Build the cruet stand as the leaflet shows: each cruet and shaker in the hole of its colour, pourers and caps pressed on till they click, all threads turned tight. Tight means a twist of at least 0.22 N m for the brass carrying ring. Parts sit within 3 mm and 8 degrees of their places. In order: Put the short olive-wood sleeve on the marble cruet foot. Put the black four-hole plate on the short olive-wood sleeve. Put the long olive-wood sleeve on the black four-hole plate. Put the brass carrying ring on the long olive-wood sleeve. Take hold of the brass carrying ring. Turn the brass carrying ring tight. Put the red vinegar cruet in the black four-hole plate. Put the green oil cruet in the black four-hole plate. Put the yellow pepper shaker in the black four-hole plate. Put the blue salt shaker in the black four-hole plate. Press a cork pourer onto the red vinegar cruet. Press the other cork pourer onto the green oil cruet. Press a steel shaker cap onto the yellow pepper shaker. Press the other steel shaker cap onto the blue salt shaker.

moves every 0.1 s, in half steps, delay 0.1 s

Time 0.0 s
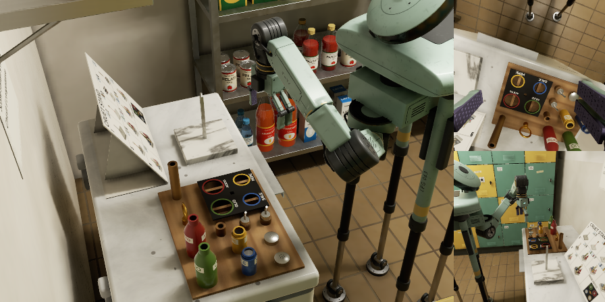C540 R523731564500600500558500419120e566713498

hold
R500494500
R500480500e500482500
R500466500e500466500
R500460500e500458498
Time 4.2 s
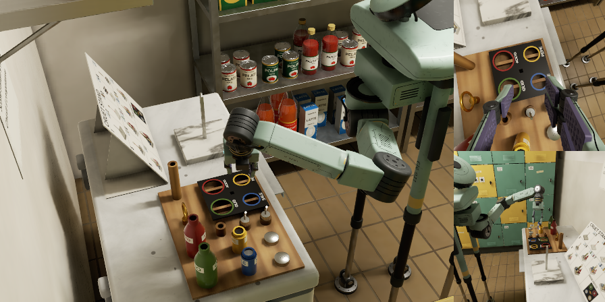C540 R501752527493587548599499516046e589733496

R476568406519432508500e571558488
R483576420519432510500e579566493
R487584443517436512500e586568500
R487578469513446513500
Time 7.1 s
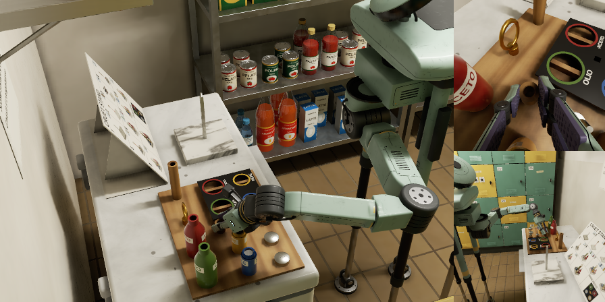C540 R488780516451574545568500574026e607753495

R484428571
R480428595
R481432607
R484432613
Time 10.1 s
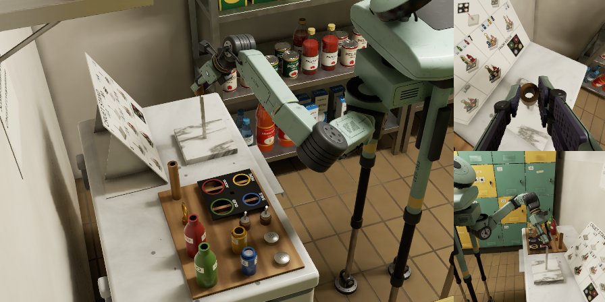C540 R475736613451574546568500573025e551718513

R503504506
R507508511502498500500
R507514511
R504520504
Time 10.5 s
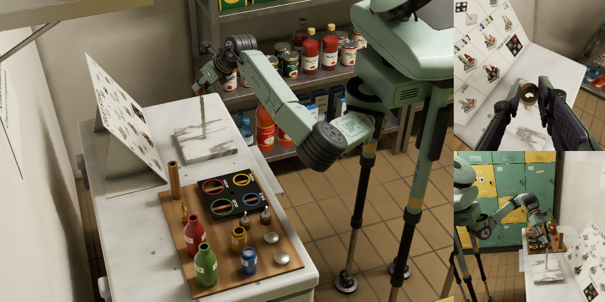C540 R476737615451574546568499574025e551718513

R500532500
R500544498
R500556498
R498568500
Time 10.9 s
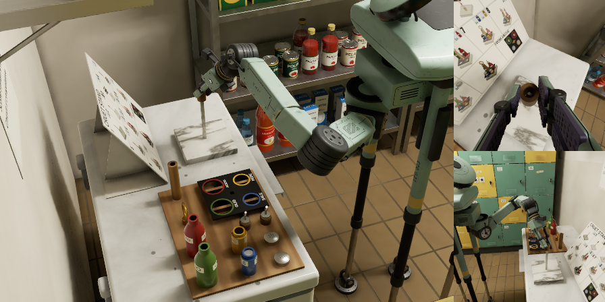C540 R476746615451574546568499574025e552721511

R498580500
R500590502
R500598502
R500598500
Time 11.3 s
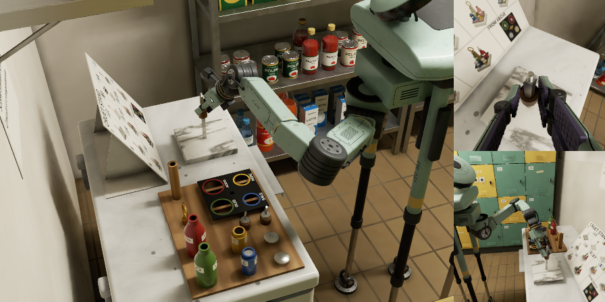C540 R476764615451574546568499574025e551728509

R500590500
R500574500
R500554500498500500500
R500538500
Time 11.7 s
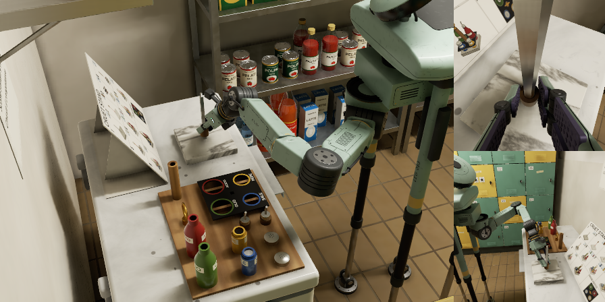C540 R476780615451574546568499574025e550735508

R500516498
hold
hold
R498502500500500500500
hold
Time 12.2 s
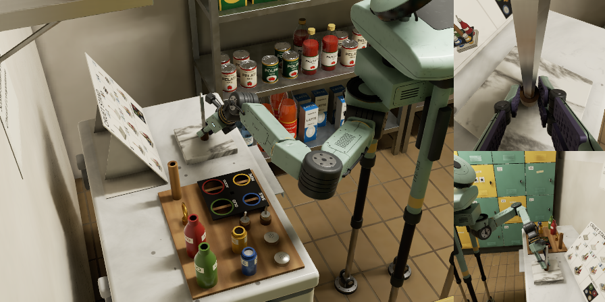C540 R476781615450573547568500573025e550736507

hold
hold
R500500500500500500500
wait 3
R500500500500500500519
hold
